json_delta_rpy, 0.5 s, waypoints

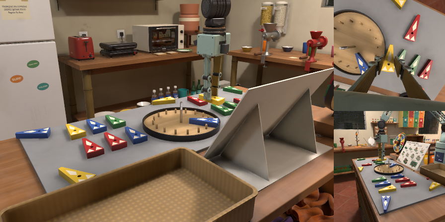R 798 -205 111, 2 -2 -100, 22 -98 2, 39. Base. Camera 6 592 431, 76 -55 -34, -59 -81 -1

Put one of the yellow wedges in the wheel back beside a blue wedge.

{"arm": {"position": {"x": -81.5, "y": 115.3, "z": 0.1}, "rotation": {"roll": 0.8, "pitch": 1.0, "yaw": 5.1}, "grip": 0.16}, "base": {"forward": -0.1, "left": 0.0, "turn_left": 0.0}}
